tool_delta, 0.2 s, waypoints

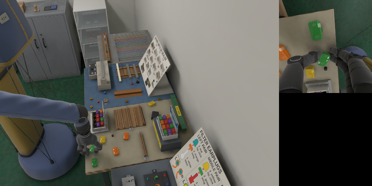R -321 1165 796, -1 100 8, -100 -1 3, 22, tips 0 -22 176, 15 21 177, -15 24 178. Base. Camera 1188, -2 67 74, 100 3 0

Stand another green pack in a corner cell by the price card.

R500500499500500500481t500510496i500493498m500488496 B500500500
